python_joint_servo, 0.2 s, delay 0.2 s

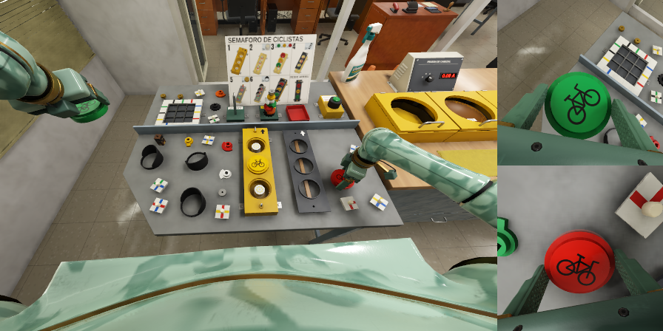R joints 26 61 -43 101 89 -94 2, 382 -385 24, 1 1 -100, -83 56 0, 83. L joints 72 72 -59 125 88 -112 -71, 479 384 318, 58 28 -77, 43 -90 0, 81. Torso joints 426. Base. Camera 108 -4 589, 53 -3 -85, -6 -100 0
right.servo_j([0.447, 1.068, -0.746, 1.766, 1.550, -1.646, 0.043])
right.gripper.move(0.083)
left.servo_j([1.251, 1.248, -1.025, 2.184, 1.538, -1.951, -1.240])
left.gripper.move(0.081)
torso.move(0.426)
base.move(0.000, 0.000, 0.000)

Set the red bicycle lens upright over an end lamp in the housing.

right.servo_j([0.556, 1.122, -0.745, 1.878, 1.706, -1.803, 0.058])
right.gripper.move(0.073)
left.servo_j([1.251, 1.248, -1.025, 2.183, 1.538, -1.950, -1.241])
left.gripper.move(0.072)
